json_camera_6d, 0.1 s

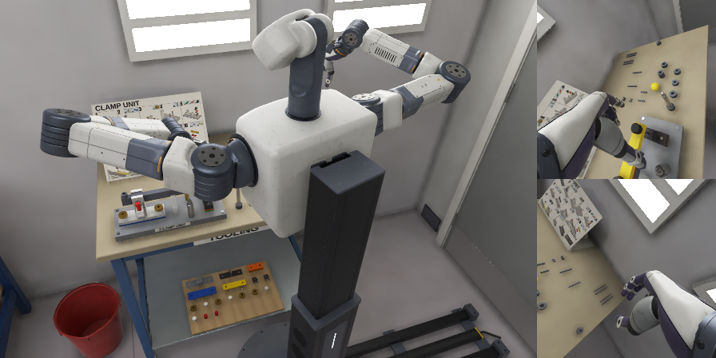R 191 -353 1430, -1 77 64, -68 -47 56, 36, tips 15 21 124, 24 72 125, 6 72 125, -10 40 66, -22 39 59. L -223 -36 1343, -1 77 63, -45 56 -69, 71, tips 15 12 123, 15 -105 124, 6 -43 77, -10 -40 66, -21 -39 60. Base. Camera 1015, 2 -77 -63
{"right": {"position": [0.191, -0.353, 1.430], "rotation": [-0.731, 0.429, -0.531, -0.682, -0.472, 0.558], "gripper": 0.036, "thumb": [0.015, 0.021, 0.124], "index": [0.024, 0.072, 0.125], "middle": [0.006, 0.072, 0.125], "ring": [-0.010, 0.040, 0.066], "little": [-0.022, 0.039, 0.059]}, "left": {"position": [-0.223, -0.036, 1.343], "rotation": [0.891, 0.295, -0.346, -0.454, 0.559, -0.694], "gripper": 0.071, "thumb": [0.015, 0.012, 0.123], "index": [0.015, -0.105, 0.124], "middle": [0.006, -0.043, 0.077], "ring": [-0.010, -0.040, 0.066], "little": [-0.021, -0.039, 0.060]}, "base": [0.000, 0.000, 0.000]}

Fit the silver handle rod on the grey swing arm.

{"right": {"position": [0.191, -0.353, 1.430], "rotation": [-0.731, 0.429, -0.531, -0.682, -0.472, 0.558], "gripper": 0.036, "thumb": [0.015, 0.021, 0.124], "index": [0.024, 0.072, 0.125], "middle": [0.007, 0.072, 0.125], "ring": [-0.010, 0.040, 0.066], "little": [-0.021, 0.039, 0.059]}, "left": {"position": [-0.223, -0.036, 1.343], "rotation": [0.891, 0.295, -0.346, -0.455, 0.559, -0.694], "gripper": 0.072, "thumb": [0.015, 0.013, 0.123], "index": [0.016, -0.106, 0.124], "middle": [0.006, -0.044, 0.075], "ring": [-0.010, -0.040, 0.066], "little": [-0.021, -0.039, 0.060]}, "base": [0.000, 0.000, 0.000]}
